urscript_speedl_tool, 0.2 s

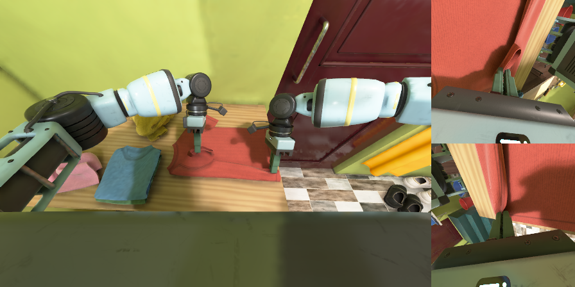R 196 453 204, -1 82 -57, 3 57 82, 3. L -63 434 272, -3 82 -57, -2 -57 -82, 4. Base. Head 0 56. Camera 484, 0 83 56, 100 0 0

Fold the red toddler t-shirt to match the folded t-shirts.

speedl(in_tool([-0.002, 0.021, 0.002, 0.23, 0.01, -0.01]), a=5) # right
rq_move(242) # right
speedl(in_tool([-0.001, -0.064, 0.022, -0.23, 0.01, 0.01]), a=5) # left
rq_move(243) # left
set_base([0.000, 0.000, 0.00])
set_head([0.00, 0.00])
